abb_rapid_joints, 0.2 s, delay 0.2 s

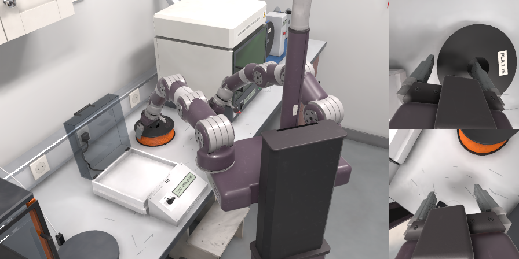R joints -17 57 42 30 43 48 -99, 564 85 111, 2 54 -84, 100 -4 0, 94. L joints 11 83 -5 56 -28 24 49, 673 352 64, 36 27 -90, 59 -80 0, 94. Torso joints 838. Camera -905 480 1112, 81 -19 -56, -26 -97 -4
T_ROB_R: MoveAbsJ [-17.1,56.7,41.5,30.1,43.1,48.5,-99.1], vmax, fine, tool0;
T_ROB_R: g_MoveTo 94.0;
T_ROB_L: MoveAbsJ [11.0,83.0,-4.7,55.6,-27.8,24.4,48.7], vmax, fine, tool0;
T_ROB_L: g_MoveTo 94.0;
Set_torso [837.9];

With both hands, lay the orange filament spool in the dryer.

T_ROB_R: MoveAbsJ [-17.1,56.5,41.6,30.2,43.1,48.5,-99.2], vmax, fine, tool0;
T_ROB_L: MoveAbsJ [11.2,86.9,-5.6,51.0,-26.6,25.2,47.0], vmax, fine, tool0;
